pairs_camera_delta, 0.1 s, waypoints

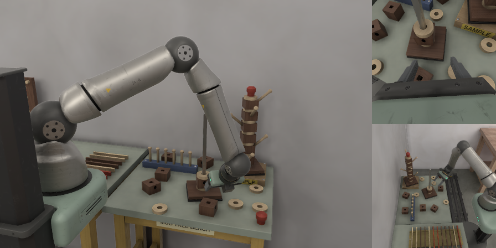R 116 224 1174, -17 46 87, 97 -8 23, 75. Base. Camera 1391, 1 -95 -32

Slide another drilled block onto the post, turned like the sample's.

position x=-9 y=+4 z=-8 rotation rx=+0.0 ry=+8.5 rz=+2.9 | base forward=+0 left=-1 turn_left=+0.0
